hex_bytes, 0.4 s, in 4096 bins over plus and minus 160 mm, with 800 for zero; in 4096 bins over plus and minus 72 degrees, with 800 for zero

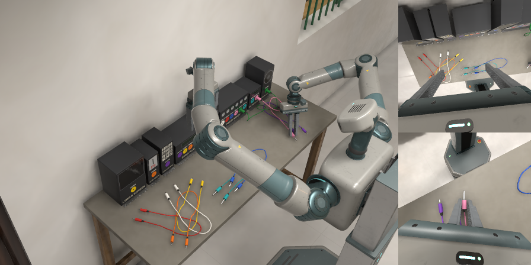R 509 1560 1648, 7 94 -34, -98 1 -19, 17. L 37 1223 1369, 0 100 0, 68 0 73, 128. Base. Camera 1580, 1 69 73, 100 -2 0

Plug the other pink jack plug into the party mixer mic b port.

800800800800800800FFF800800800800800800000800800800
